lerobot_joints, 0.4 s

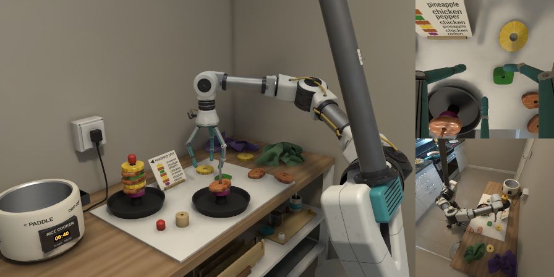R joints 135 35 -109 68 -69 96 -28, 703 -192 909, -1 1 -100, -53 -85 0, 86, tips 0 -50 199, 43 25 199, -43 25 200. Torso joints 134. Base. Camera -104 776 1411, 61 -73 -31, -77 -63 -4
{"j1.pos": 135.1, "j2.pos": 35.3, "j3.pos": -109.0, "j4.pos": 68.2, "j5.pos": -68.7, "j6.pos": 95.6, "j7.pos": -27.7, "grip.pos": 49, "thumb_x.pos": 0.0, "thumb_y.pos": -49.5, "thumb_z.pos": 199.1, "index_x.pos": 42.7, "index_y.pos": 24.6, "index_z.pos": 199.3, "middle_x.pos": -42.8, "middle_y.pos": 24.9, "middle_z.pos": 199.6, "t1.pos": 133.8, "forward.pos": 0.0, "left.pos": 0.0, "turn_left.pos": 0.0}

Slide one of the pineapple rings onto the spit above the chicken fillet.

{"j1.pos": 128.9, "j2.pos": 31.2, "j3.pos": -110.3, "j4.pos": 47.4, "j5.pos": -71.1, "j6.pos": 95.1, "j7.pos": -44.1, "grip.pos": 49, "thumb_x.pos": 0.0, "thumb_y.pos": -49.8, "thumb_z.pos": 199.1, "index_x.pos": 42.6, "index_y.pos": 25.2, "index_z.pos": 199.4, "middle_x.pos": -42.8, "middle_y.pos": 25.2, "middle_z.pos": 199.6, "t1.pos": 133.8, "forward.pos": 0.1, "left.pos": 0.0, "turn_left.pos": 0.0}
